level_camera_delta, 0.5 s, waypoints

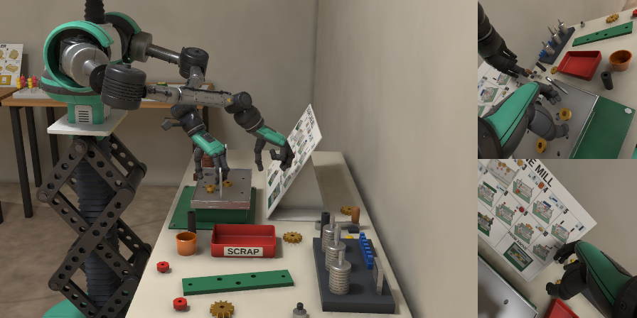R 97 517 1438, 0 100 1, 98 0 17, 50, tips 15 14 124, 24 79 125, 6 79 125, -10 40 66, -22 39 60. L -86 566 1472, 0 100 1, -83 0 55, 50, tips 15 -14 124, 23 -79 125, 6 -79 125, -10 -40 66, -21 -40 59. Base. Camera 692, 0 33 95, 100 0 0

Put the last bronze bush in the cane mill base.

R500500500500500500499t500500500i500500500m500499500r500500500l500500500 L501525502500500500490t500491500i500505500m500506500r500500499l500500499
